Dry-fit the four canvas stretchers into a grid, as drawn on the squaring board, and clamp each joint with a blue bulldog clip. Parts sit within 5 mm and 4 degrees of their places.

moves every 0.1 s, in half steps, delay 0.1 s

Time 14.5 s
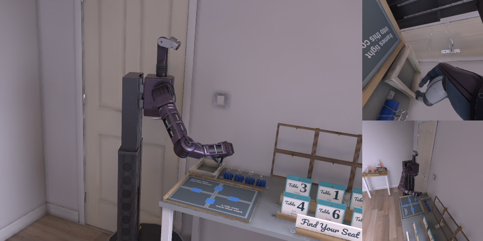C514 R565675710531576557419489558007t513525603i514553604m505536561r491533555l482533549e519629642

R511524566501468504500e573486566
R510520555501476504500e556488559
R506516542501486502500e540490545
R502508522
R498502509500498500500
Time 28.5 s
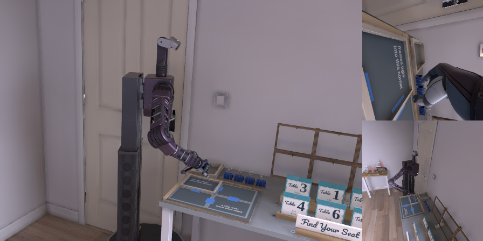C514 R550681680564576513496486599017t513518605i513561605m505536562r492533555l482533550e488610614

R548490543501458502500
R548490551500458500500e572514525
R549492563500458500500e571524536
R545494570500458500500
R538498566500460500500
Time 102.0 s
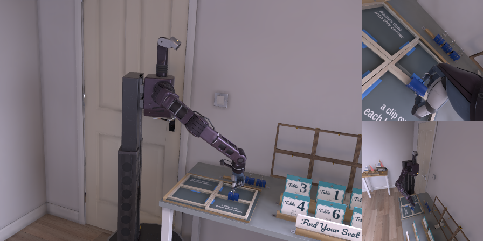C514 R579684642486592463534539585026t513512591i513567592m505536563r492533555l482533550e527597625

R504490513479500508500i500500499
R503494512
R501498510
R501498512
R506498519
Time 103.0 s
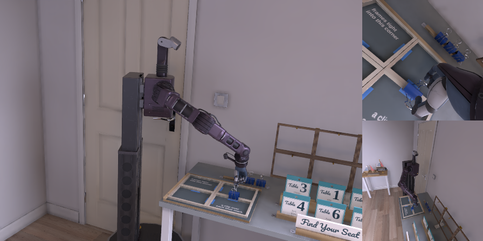C514 R582683651482588455532548582026t513512591i513567591m505536563r492533555l482533550e534596631

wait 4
R498498501
hold
hold
hold
R500482506t500499500i500501500
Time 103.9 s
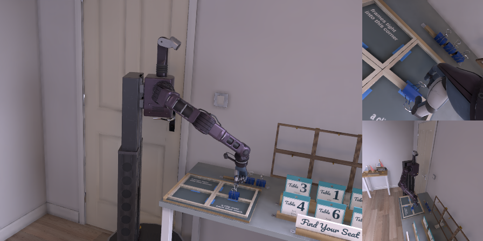C514 R582683651483588455532548582026t513512591i513567591m505536563r492533555l482533550e534596631

R501464512
R505444524
R507438538506500498500t500499500e504464493
R514450563517500493500
R517472582528500490500
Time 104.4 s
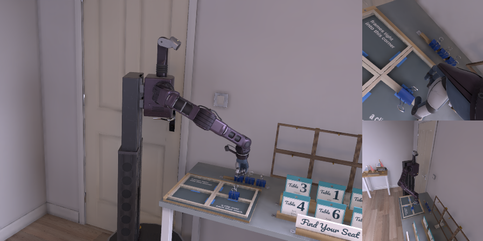C514 R584672658484590459533544584028t513511591i513567591m505536563r492533555l482533550e534590629

R521492596534500488500
R522500598534500488500
R524508599528500488500
R525514601522500490500
R524522604521500492500
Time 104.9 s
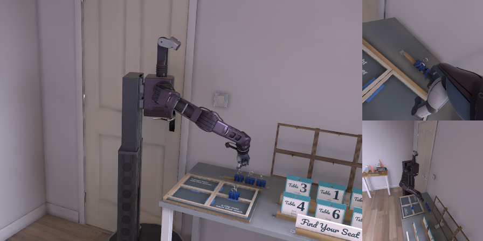C514 R591673682494598483536518592028t513511591i513567591m505536563r492533555l482533550e538596635

R523526602521500492500
R523530593521500492500
R519530582519500493500
R514524565515502494500
R509516545
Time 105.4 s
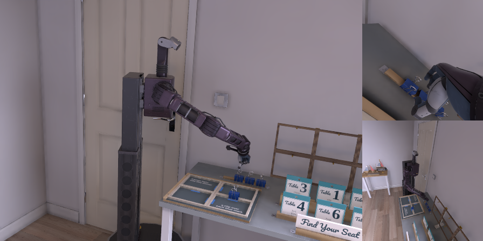C514 R596680705499600499537502593028t513511591i513567591m505536563r492533555l482533550e542606648

R505508524503500497500
hold
hold
hold
hold
hold
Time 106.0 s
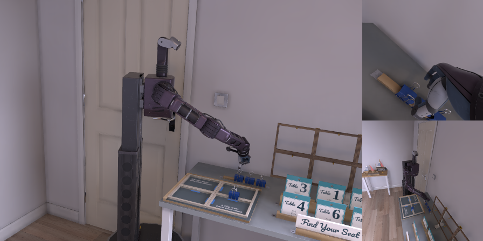C514 R597681707500600500537500593028t513511591i513567591m505536563r492533555l482533550e543607650

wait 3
R497510503
R496522501
R497532503
R498534501
R497532503
R496526501
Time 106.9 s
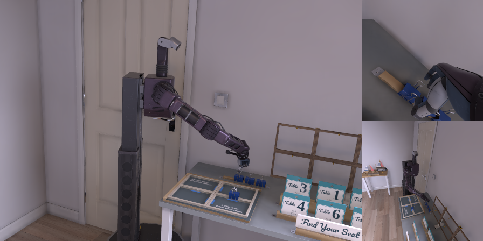C514 R597687707500600500537500593028t513511591i513567591m505536563r492533555l482533550e542612654

R499514502
hold
hold
hold
Rt501510500i501488500
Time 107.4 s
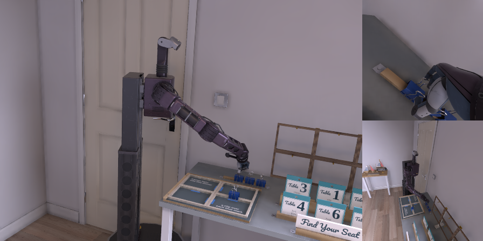C514 R597690708500600500537500593028t513511591i513567591m505536563r492533555l482533550e542613655

Rt501512500
Rt501511500i501490500
hold
Rt500500498i501493497m500500499
Rt501509495i503485492m500500497r500500498l501500498
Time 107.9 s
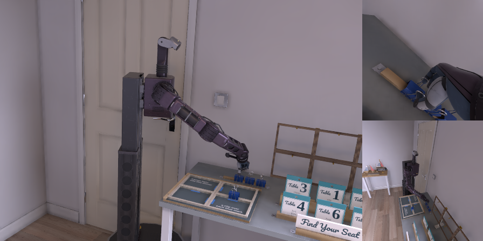C514 R597690707500600500537500593010t514523591i515555591m505536562r492533555l482533550e542613655

Rt502517491i504481488
Ri503486492m500500497r500500497
Rt501509496i501491498m500500497l500500498
Rt500501500i500496502r500500498
Rt500499501i500497502m500500497r500500498l500500498
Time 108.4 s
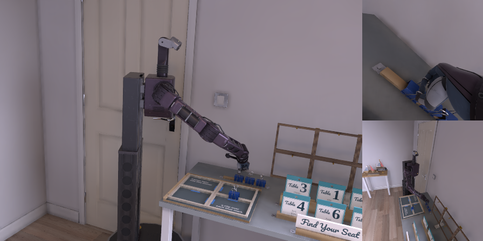C514 R597691708500600500537500593000t515532588i517542588m505536558r492533552l482533547e542614655

Rt500498501i500498501r500500498l500500498
Rt500498500i500500501m500500497r499500498
Rt500500499i500499499m500501498r499501499l500501499
R498494501t500507496i501493495m500501500
R498496501t502514491i503487490
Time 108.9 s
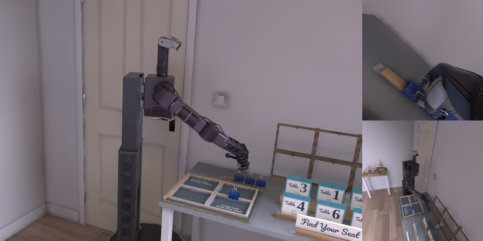C514 R597691708500600500537500593000t515530589i517542589m505537555r491534549l482534544e542614655

Rt502516490i503486489m500500499r500501499l500501499
R496496501t502515491i503485490
Rt502515492m500500498r500501499
Rt502516491i503484489r500501499l500500499
Rt502518489i504483487
Rt502519489r500501499
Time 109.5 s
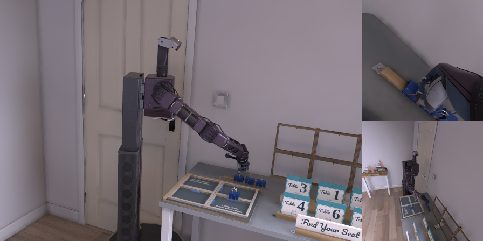C514 R597691707500600500537500593000t515532590i517540590m505538553r492536547l481535543e542614655

Rt503519488i504483486
hold
Rt503519487i505482484
Rt506498509i499502504
Rt507500509i500499503
Ri501493500
Rt507501503i501493500
Ri501493500
Ri501493500
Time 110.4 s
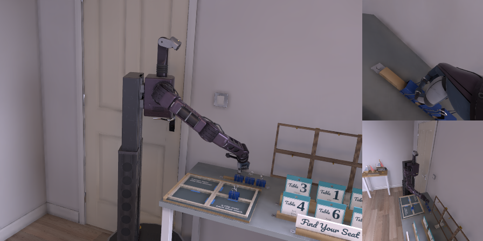C514 R598690707500600500537500593000t517531597i516545598m505537553r492536547l481535543e542614655

Rt507501501i501493500
hold
Rt506501501i500494497
Rt508502501i500491495
Rt510502500i500490494
Rt512501500i501488493
Rt513501500
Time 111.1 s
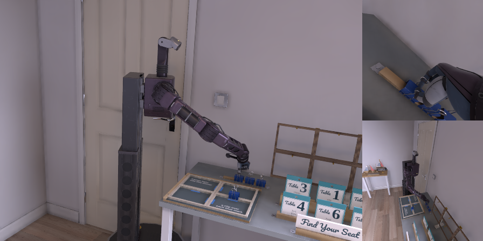C514 R598690708500600501536499593000t517530598i516544598m505537553r492536547l481535543e542614655

Rt514501500
R494498500
R494494500
R494494500
hold
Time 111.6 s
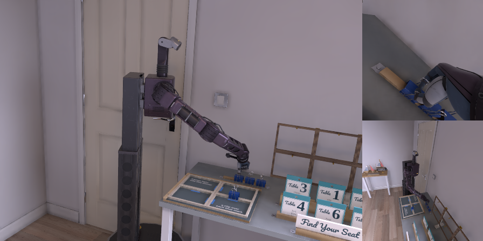C514 R598690708500600500536500593000t518529598i516543597m505537553r492536547l481535543e542614655

hold
Rt500509503i501493500
Rt500512502
Rt502511502i502493500
Rt504509500i502493500
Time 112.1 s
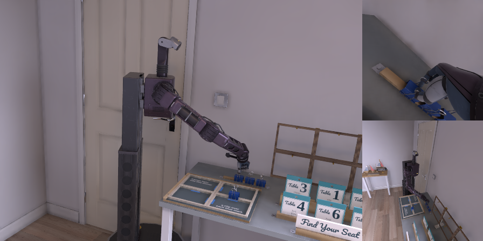C514 R597690707500600500537500593000t518532600i517549602m505537553r492536547l481535543e542613655

R495498504t506508500i502493500
hold
hold
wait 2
R495496504
R495492504
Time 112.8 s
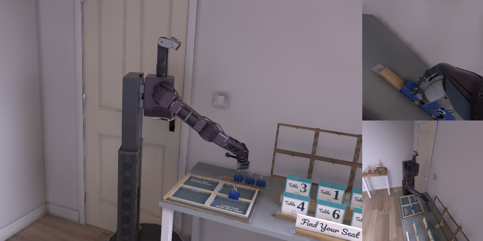C514 R597689707501600500537500593000t520533601i519550603m505537553r492536547l481535543e542613654

hold
hold
hold
Rt493504503i498493500
Rt491505503i497493500
R498496501t489505502
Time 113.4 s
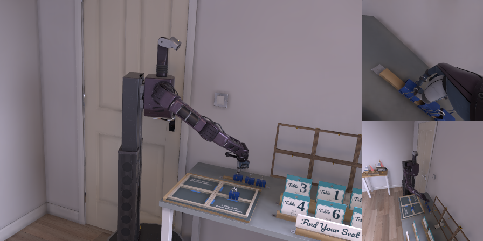C514 R597689708500600500537500593000t519533601i518550603m505537553r492536547l481535543e542613654

Rt490505502i498493500
hold
hold
hold
hold
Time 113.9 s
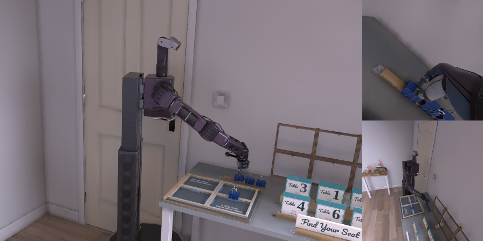C514 R597689707500600500537500593000t516535602i516551603m505537553r492536547l481535543e542612654

hold
R499484502
R499466502
R493446496
R481436485
R455444459510502497500
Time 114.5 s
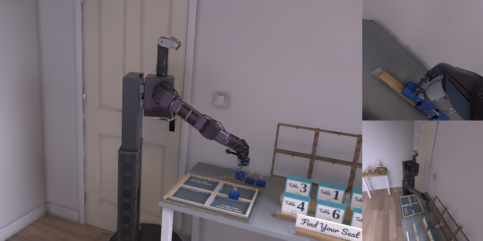C514 R596680706500600500537500593000t515535602i516552603m505537553r492536547l481535543e542606648

R429464435521506494500
R412480419529508492500
R408488418529508492500
R406492425525508493500
R403496430519506494500
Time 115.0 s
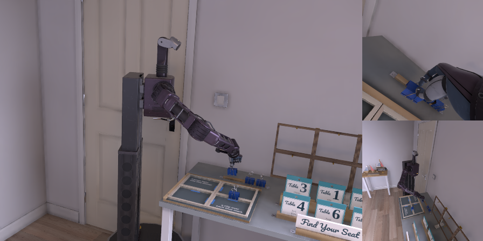C514 R579674690507598518541481589000t515535602i516552603m505537553r492536547l481535543e520605623

R400498433513504496500
R397500438508502498500
R394502443504500499500
R396504449504500499500
R399506452504500499500
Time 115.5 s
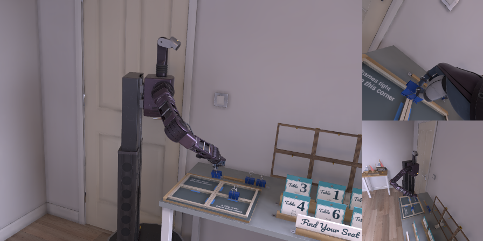C514 R554674675510596526543472586000t515535602i516552603m505537553r492536547l481535543e495599611

R404506457504500499500
R424504468
R448502478
R474502489500500500500
hold
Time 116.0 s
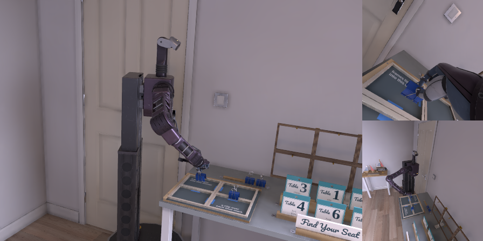C514 R535675666511595528543469585000t515535602i516552603m505537553r492536547l481535543e485592607

hold
hold
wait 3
R501502502
hold
hold
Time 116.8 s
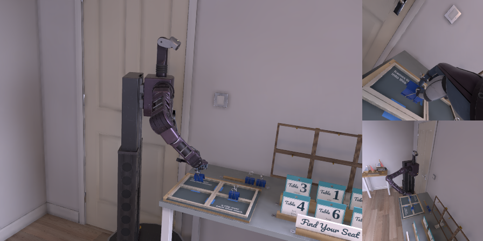C514 R534675666511595529543469585000t515535602i516552603m505537553r492536547l481535543e485592607

hold
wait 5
R494510487503498503500
R488524472504496507500
R486538465505494509500
R489544470505494509500
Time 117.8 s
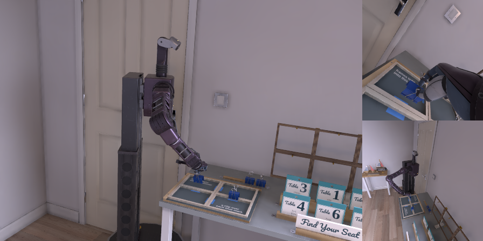C514 R533678662508595531542469585000t515535602i516552603m505537553r492536547l481535543e485594608

R494538487
R501526504
R504512515496500501500
R507504517491500505500
R507500517483500507500
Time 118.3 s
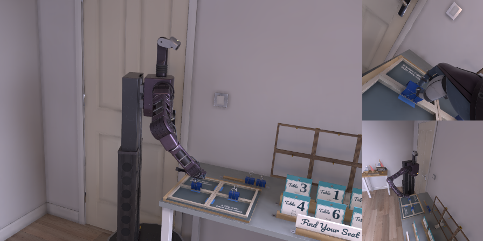C514 R532685661503595530542471586000t515535602i516551603m505537553r492536547l481535543e486599609

R507500517477500509500
R507498517477500509500
R507496517479500508500
R504498515481500507500
R504498513483500507500
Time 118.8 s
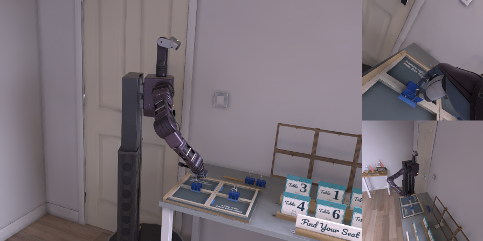C514 R533685663497599514543489590000t515535602i516551603m505537553r492536547l481535543e491596609

R503500512485500506500
R505500509488500503500
R502500508492500502500
hold
hold
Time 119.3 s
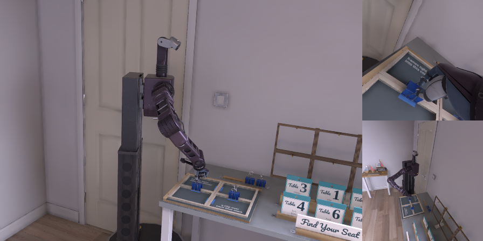C514 R533686664493600504543500590000t515535602i516551603m505537553r492536547l481535543e494596609

hold
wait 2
Rt505488500i499506499
Rt510483499
Rt513479499i499506499
Rt513476502i498511502
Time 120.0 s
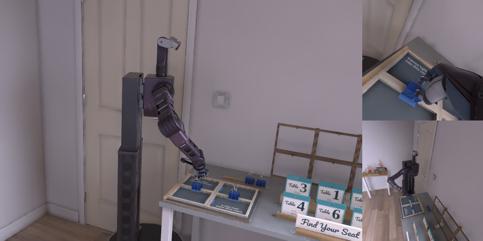C514 R534686664493600504543500590000t516532598i516550600m505537553r492536547l481535543e494596609

Rt512481501i497514503
R498500501500502500500t506483502
Rt502482504i496514503
hold
hold
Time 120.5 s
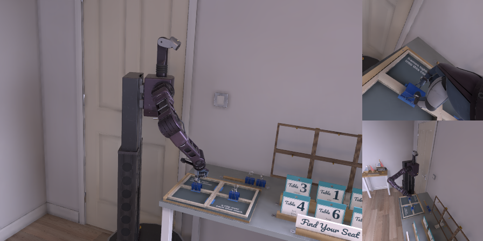C514 R533686664493600504543500590009t514523598i515552599m505537553r492536547l481535543e494596609

hold
hold
hold
hold
R501500502499500496500t504486503i500512503
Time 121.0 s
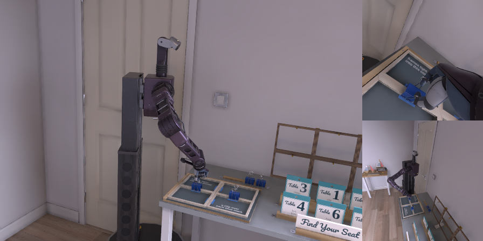C514 R533686664493600504543500590009t514523598i515552599m505537553r492536547l481535543e494596609

R501500502498498494500t502494502i500505502
R499500504498496494500t500499500i500501500
R499500504496494495500t499497500i499503500
R499500502496494495500t500493499i499506500
R501500502496496495500t500488496i499512497m500499503r500500501l500500501
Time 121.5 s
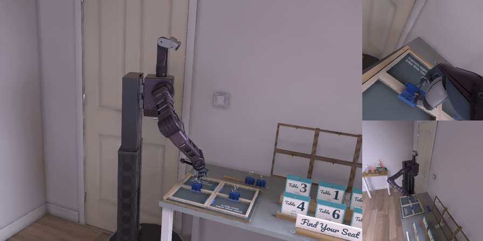C514 R534686664497600502539500592008t515524597i515551598m505537553r492536547l481535543e494596609

R501500502498496494500t499489495i498513495m500500505r500500503l501498504
R501500502498494494500t499493496i498510494m500500506r500497504l500499503
Rt499498496i499506495m500500505r500498505l501498503
Rt500503497i501493497m500500505r500499505l501499504
Rt500512497i502484496m500500501r500500502l501500502
